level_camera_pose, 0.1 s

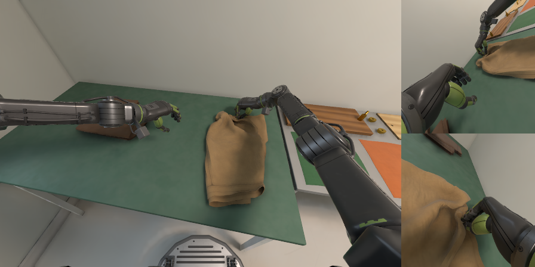R 198 527 585, -16 98 10, -82 -19 54, 0, tips 13 39 125, 24 49 125, 5 52 126, -10 42 56, -22 42 51. L -110 413 417, 24 94 25, -66 35 -66, 39, tips 15 -20 125, 21 -75 125, 4 -74 126, -13 -74 121, -28 -77 109. Base. Head 0 48. Camera 1309, 0 75 67, 100 0 0
R550632396484598510418481554000t500500500i500500500m500500500r500500500l500500500 L473603354524594525434535434039t500500500i500500500m500500500r500500500l500500500 B500500500 E500500

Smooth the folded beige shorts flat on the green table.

Rt505535482i494485492m500484490r500501499 L473603354524594525434535434040t500501499r500501501l501501500
